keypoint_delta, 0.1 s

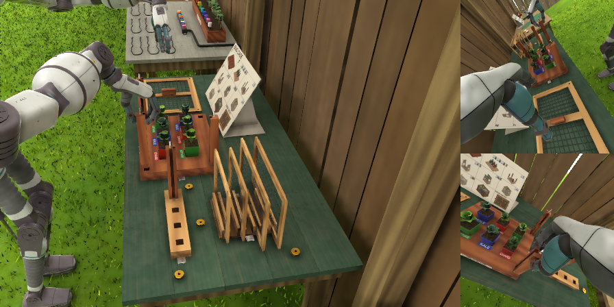R -278 686 1163, -1 100 2, 98 1 19, 25, tips 22 34 153, 34 79 155, 9 80 154. L -301 664 1808, 0 100 0, -36 0 93, 119, tips 22 14 152, 30 -130 154, 6 -130 154. Base. Camera 939, 2 58 82, 100 -3 0

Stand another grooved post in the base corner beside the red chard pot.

R499509498517500505487500498t503517496i499491498m500492498 L500499500 B500500500
